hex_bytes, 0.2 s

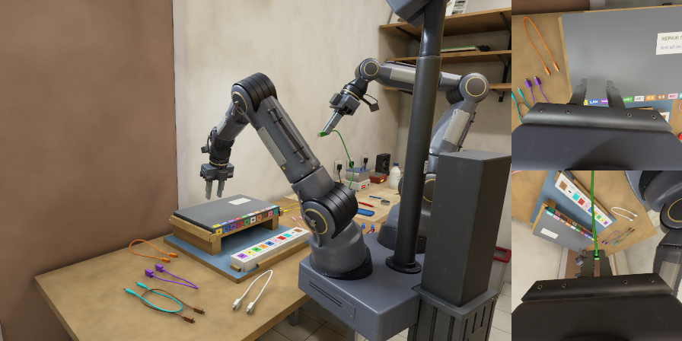R 234 86 1062, -53 84 -6, 11 0 -99, 9. L -145 335 1139, -16 97 20, 79 0 62, 36. Base. Camera 543, 0 21 98, 100 -2 0

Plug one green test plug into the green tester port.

800800800800800800FFF800800800800800800AC3800800800
